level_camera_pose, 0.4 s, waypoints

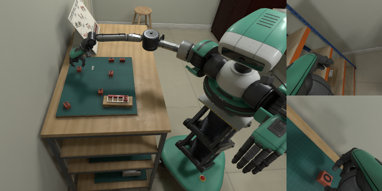R -350 756 991, -2 98 18, -99 0 -13, 23, tips 15 21 124, 15 73 125, 6 43 74, -10 40 66, -22 39 59. L 344 484 281, 0 100 0, 80 0 60, 96, tips 15 12 123, 21 -106 124, 4 -106 125, -13 -107 122, -28 -104 102. Base. Camera 816, 6 71 71, 100 -8 0
R413689498498598518401500487023t500500500i500500500m500500500r500500500l500500500 L586621320500600500580500560096t500500500i500500500m500500500r500500500l500500500 B500500500

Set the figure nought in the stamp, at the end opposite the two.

R412694497498598518401500487014t500507500i500493500
